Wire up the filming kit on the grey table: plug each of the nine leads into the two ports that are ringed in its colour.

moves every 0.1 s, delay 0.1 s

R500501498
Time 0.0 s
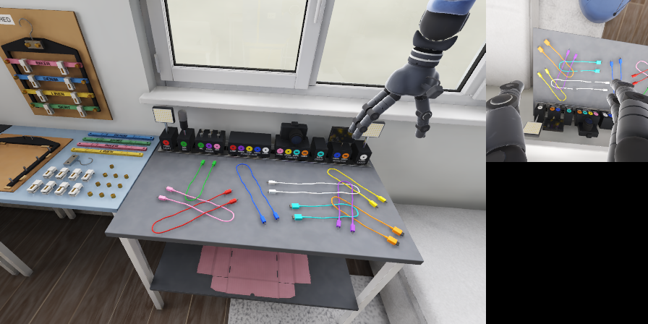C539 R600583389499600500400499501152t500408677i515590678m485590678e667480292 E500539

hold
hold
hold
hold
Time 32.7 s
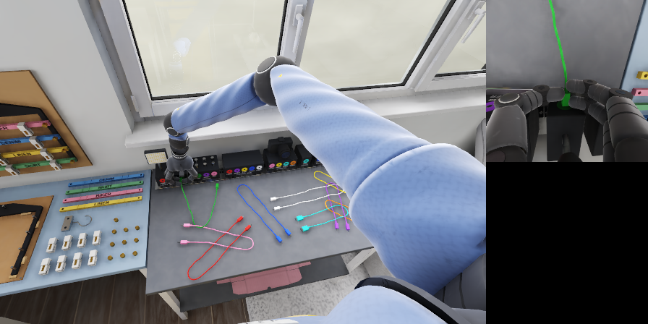C548 R431727417487599493403486480003t500485658i515507659m485513661e535580388 E484549

R502500502
R502500499
hold
hold
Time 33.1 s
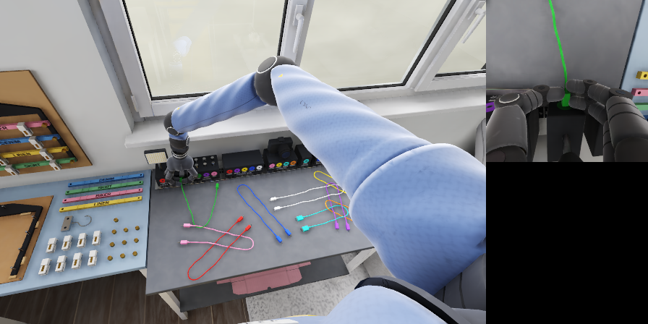C548 R432727417487599492403486480003t500485658i515507660m485513661e536580388 E484549

hold
hold
R502501501t500517489i500487492m500485491
R502501502t500507494i500498496m500495495
Rt500495500i500511500m500505499
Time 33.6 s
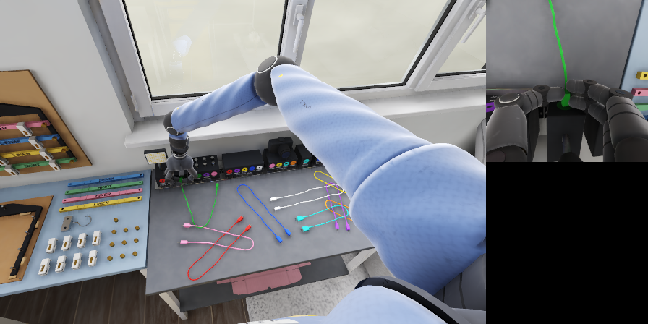C548 R432727416487599492403486480003t500485658i515507660m485513661e536580387 E484549

R502501501t500491501i500515500m500509499
Rt500491502i500515502m500509500
R502500499t500494501i500508501m500509501
R503495492t500498500i500502500m500508501
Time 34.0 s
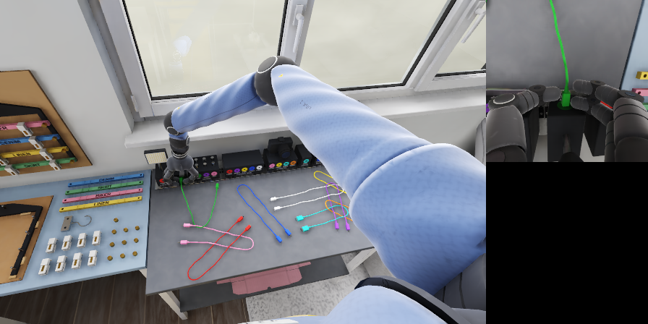C548 R432727416487599492403486480020t500477659i515521660m485518659e536580388 E484549

R505488483t500500499m500507501
R509481472500501499500m500501500
R514477465501502498500t500501500m500498500e481484498
R526479465501503498500m500497500e488482500
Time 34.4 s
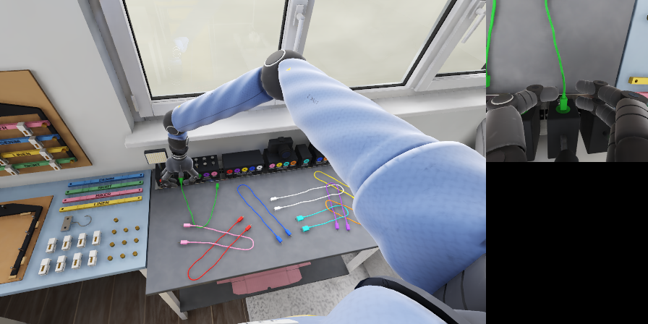C548 R433722409488599492403486481027t500475658i515523660m485526660e542576389 E484549

R539485472501504497500
R550495487501505496500
R555503500501505496500m500499500
R553510515501505496500e491499499
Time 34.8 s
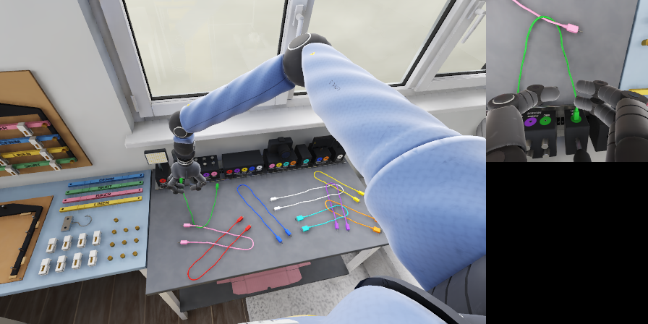C548 R446715398491600496401490486025t500476659i515523660m485523660e555569393 E484549

R548514525501504496500e480501499
R540517532501504495500
R534517534501504496500
R527515530502504497500
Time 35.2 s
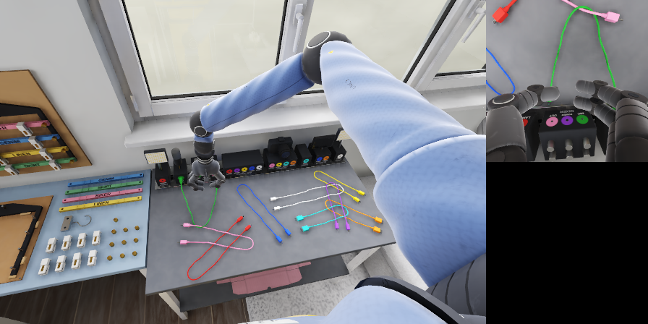C548 R466719407496600498400496493024t500476659i515523660m485523660e565568393 E484549

R522512524502503497500
R513508513
hold
R502501500500500500500
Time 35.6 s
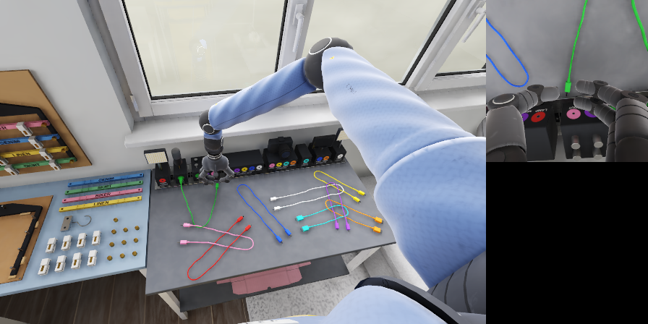C548 R474723417500600500400500497024t500476659i515523660m485523660e567571392 E484549

hold
R502503500
R500514501e456509497
R499526501e452516495
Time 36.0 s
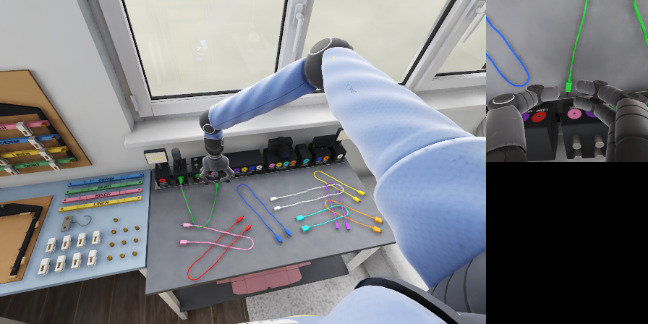C548 R474724417500600500400500497024t500476659i515523660m485523660e567572392 E484549

R498532501e452522493
R499530501e454522493
R501525500e459518493
R501517500
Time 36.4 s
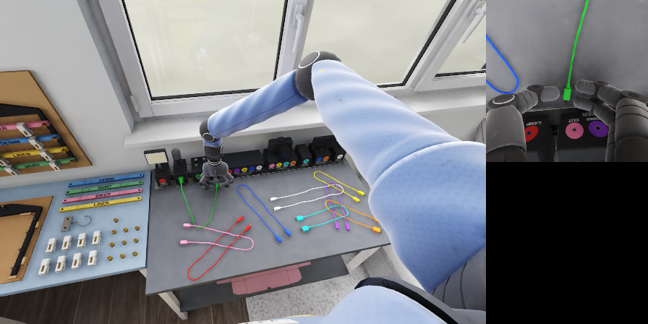C548 R474735417500600499400500497024t500476659i515523660m485523660e562579391 E484549

R501508500
hold
hold
Rt500504500i500496501m500496501
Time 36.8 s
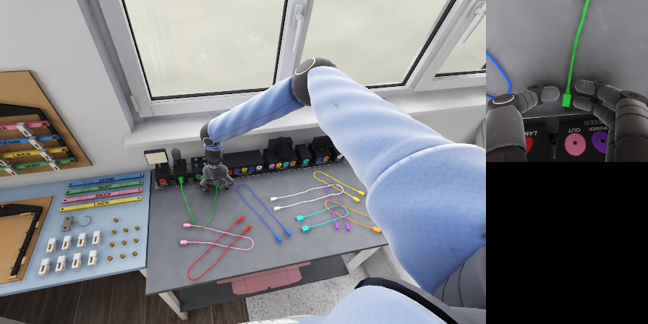C548 R473739418500600500400500497024t500476658i515522659m485522659e560582391 E484549

hold
Rt500504500i500496500m500496500
Rt500503500i500495500m500495500
Rt500503500i500495500m500495500
